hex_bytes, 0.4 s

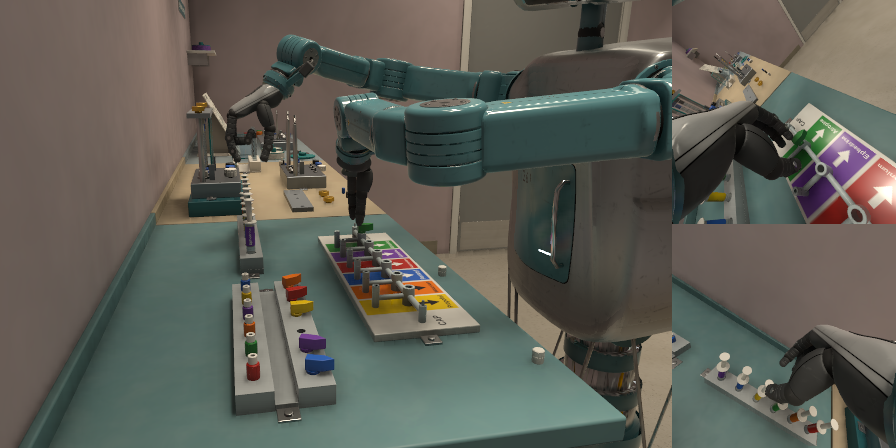R -162 141 1017, 5 97 -24, -98 0 -20, 21, tips 15 22 124, 15 72 125, 6 44 74. L 43 252 993, 0 100 1, 7 0 -100, 29, tips 15 -25 124, 24 -71 126, 7 -68 125. Base. Camera 335, 0 26 96, 100 0 0

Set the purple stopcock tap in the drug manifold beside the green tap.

800800800800800800C6D80080080080080080080080080072DB407717FC80C87FB2F8008008008058167F8800800800800800800
